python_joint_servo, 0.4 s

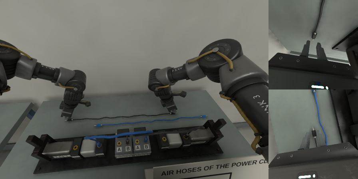R joints 100 -1 -134 84 -77 7 73, 553 -204 55, 7 -49 -87, -99 -15 0, 24. L joints 103 33 -135 108 -80 -6 81, 453 429 55, -8 49 -87, -99 -16 0, 24. Torso joints 767. Base. Camera 132 7 617, 71 6 -70, 8 -100 0
right.servo_j([1.745, -0.025, -2.334, 1.463, -1.336, 0.117, 1.269])
right.gripper.move(0.024)
left.servo_j([1.790, 0.584, -2.362, 1.887, -1.395, -0.111, 1.415])
left.gripper.move(0.024)
torso.move(0.767)
base.move(0.000, 0.000, 0.000)

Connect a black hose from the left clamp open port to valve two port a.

right.servo_j([1.681, -0.037, -2.358, 1.407, -1.310, 0.083, 1.248])
right.gripper.move(0.021)
left.servo_j([1.715, 0.570, -2.367, 1.836, -1.360, -0.156, 1.410])
